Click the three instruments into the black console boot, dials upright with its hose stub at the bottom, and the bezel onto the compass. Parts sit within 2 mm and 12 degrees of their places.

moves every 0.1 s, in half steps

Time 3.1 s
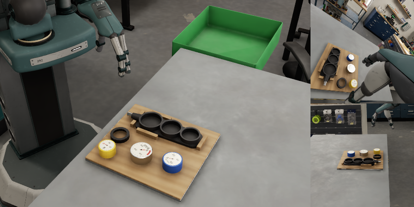C539 R472628446500600500560500420096t515488623i521606624m504606625e400558537

hold
Rm500498500
Ri498500500m500481499
Ri496500500m500456485
Ri495500500m501445462
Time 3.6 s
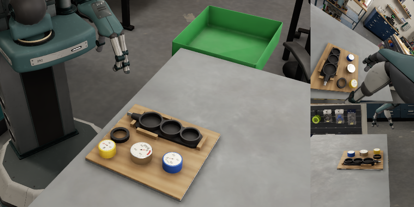C539 R472628446500600500560500420086t515488623i518605624m504572617e400558537

Rm502459456
Ri498500500m502483469
hold
Rm500499494
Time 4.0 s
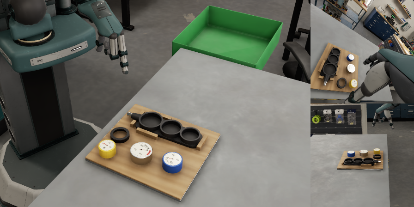C539 R472628446500600500560500420072t515488623i516605624m506544578e400558537

Rt500501500i500499500m500500496
R507512486502504496500t500511501i500489501m500500497
R519532467504512493500t500513501i500488501
R527550451505520487500t500515501i500486501
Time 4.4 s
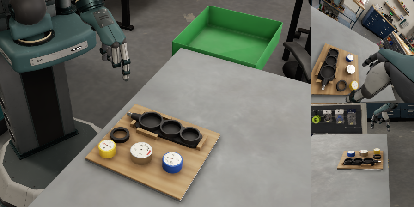C539 R475632442504600502555500416055t515499624i516594625m506544575e403559533

R531558444505522485500t500507501i500493501m500500499
R530560441506524483500t501522500i501477500m500500497
R529564443505526482500t500510500i500492500m500500499
R525566446505526480500t501526496i501477496m500500498
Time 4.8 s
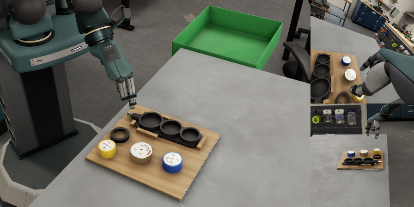C539 R482646429517598505538498408029t516516625i516577626m506544573e411563521

R523570449505526480500t499491499i499510499m500500502
R522570453505526480500
R519570458506526479500i499516501
R514562467505524480500
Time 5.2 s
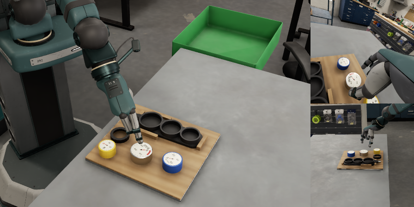C539 R488661420532595505519499402042t515508624i515586625m506544574e418569510

R509552473505518485500t500498500
R504534484503512490500
hold
hold
